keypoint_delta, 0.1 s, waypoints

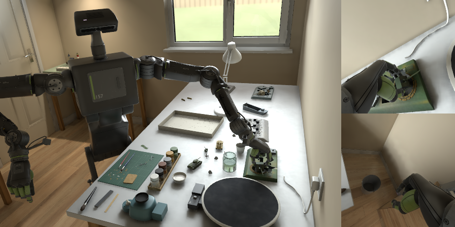R -569 665 811, 0 100 1, 27 1 -96, 12, tips 15 28 124, 15 66 125, 7 43 74, -10 40 66, -22 39 59. L 366 773 1078, -1 100 0, -100 -1 10, 28, tips 15 -24 124, 25 -66 125, 7 -67 125, -10 -43 56, -22 -42 51. Base. Camera 1567, -3 41 91, 100 7 0

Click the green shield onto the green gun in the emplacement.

R500500499499500506501501497t500500500i500500500m500500500r500500500l500500500 L500500500516500506485499497t504465487i497518493m498517493r500500499l501501501 B500500500
